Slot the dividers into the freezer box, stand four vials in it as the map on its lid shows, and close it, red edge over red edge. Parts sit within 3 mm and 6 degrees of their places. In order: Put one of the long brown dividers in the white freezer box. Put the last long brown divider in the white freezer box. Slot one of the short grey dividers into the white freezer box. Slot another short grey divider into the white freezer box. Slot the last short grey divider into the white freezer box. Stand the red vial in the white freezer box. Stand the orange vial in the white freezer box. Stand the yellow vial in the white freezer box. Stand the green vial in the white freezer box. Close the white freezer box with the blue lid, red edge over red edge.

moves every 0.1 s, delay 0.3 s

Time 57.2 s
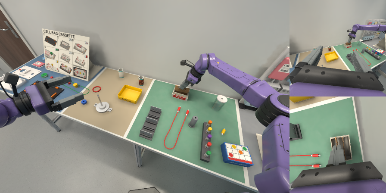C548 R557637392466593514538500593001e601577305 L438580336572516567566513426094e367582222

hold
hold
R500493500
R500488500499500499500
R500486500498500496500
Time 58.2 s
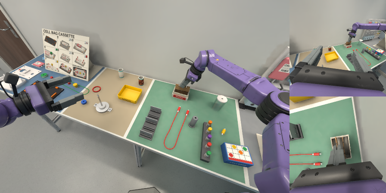C548 R557633392472595512538500593001e598574306 L438580335572516567566513426094e367582221

hold
R500501500
R499503501500501500500
R499505501500502500500
R499507500
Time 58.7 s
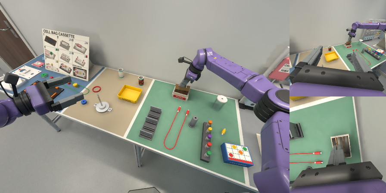C548 R557633392474596511538500593001e598573307 L438580335572516567566513426094e367582221

R500507500
R500506500
R499505500501500502500
R499505500502500504500
R500505500503500506500
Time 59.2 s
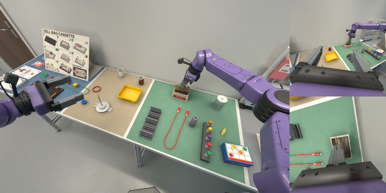C548 R557635392474596511539500592001e598574307 L438580335572516567566513426094e367582221

R501506500503500507500
R502506500503500506500
R502507499502500505500
R500500500499500499500
hold
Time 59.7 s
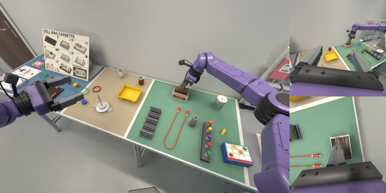C548 R557637392468594514539500592001e600576305 L438580335572516567566513426094e367582221

hold
hold
hold
hold
R499493500
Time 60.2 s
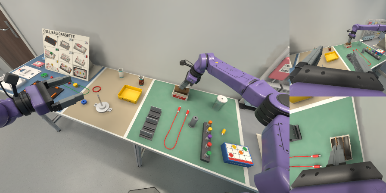C549 R557637392468594513539501592001e600576305 L438580335572516567566513426094e367582221

R499488500500500499500
R499486500499500496500
R499489499498500494500
R499494499498500494500
hold
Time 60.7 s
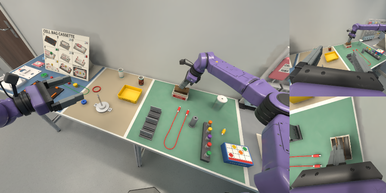C549 R556635392469594513539500592001e600575305 L438580335572516567566513426094e367582221

hold
R500500500
hold
hold
R499501500
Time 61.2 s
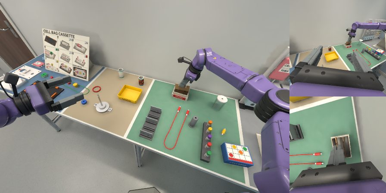C548 R556633392474596511540500592001e598573307 L438580335572516567566513426094e367582221

R499503501500501500500
R499505501
R500506501
R500507500
R500506500501501501500
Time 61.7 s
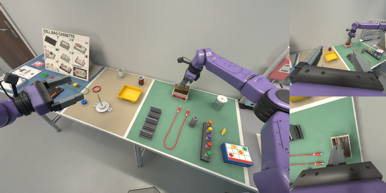C548 R556633392474596512540500592001e598573307 L438580335572516567566513426094e367582221

R499505500501500502500
R499505500502500504500
R500506500502500506500
R501506500503500507500
R501506500503500507500
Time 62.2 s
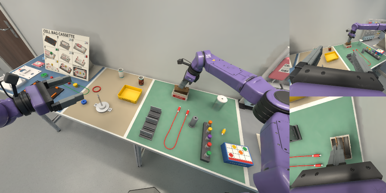C548 R556636392473595513540499591001e598575307 L438580335572516567566513426094e367582221

R502506499503500506500
R500500500500500500500
hold
hold
hold
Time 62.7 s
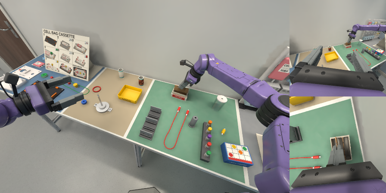C548 R556637393466593516540499591001e602577305 L438580336572516567566513426094e367582222

hold
hold
R500494500
R500488500499500499500
R500487500498500496500
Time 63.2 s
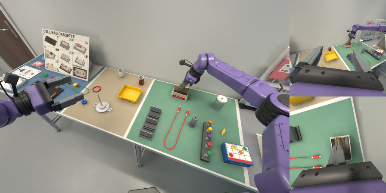C548 R556637392468593515541499591001e600576305 L438580335572516567566513426094e367582221

R500490500496500493500
R499494500497500493500
hold
hold
R501500500
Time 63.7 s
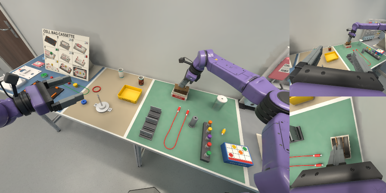C548 R556633392473595512541500591001e598574307 L438580335572516567566513426094e367582221

hold
hold
R499501500499501500500
R498503499499503500500
R497505499500504500500
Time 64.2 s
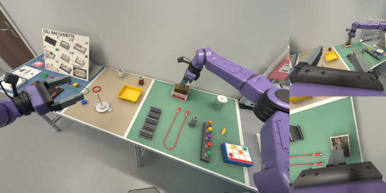C548 R556633393474596512541500591001e597573307 L438580335572516567566513426094e367582221

R498507499500503500500
R499507500
R499507501500500501500
R499505501501500502500
R499505500502500504500
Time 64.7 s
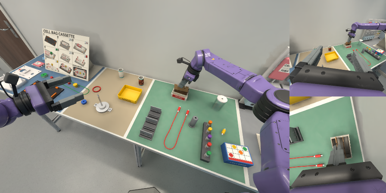C548 R555635392475596512544500590001e597574307 L438580335572516567566513426094e367582221

R500505499503500506500
R501506499503500507500
R502506499503500506500
R502506500503500505500
R501507500
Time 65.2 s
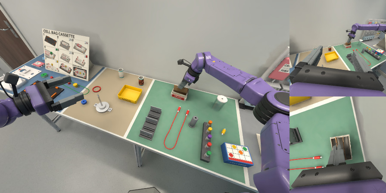C548 R555637392470594514544500590001e599576306 L438580335572516567566513426094e367582221

R500507500
R500508500
R500508499500500501500
R500508500
R500508500
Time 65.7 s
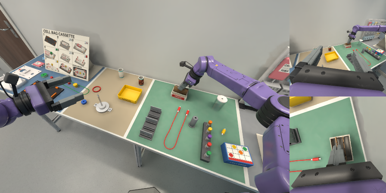C548 R555639392466592517544500590001e601578304 L438580335572516567566513426094e367582221

R501508500
R500508500
R500508500
R500508500
R501508499
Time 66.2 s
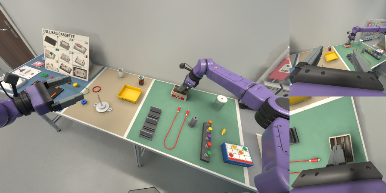C548 R555643392465592517544500590001e601580304 L438580335572516567566513426094e367582221

R501507499
R501505500
R500503500
hold
hold
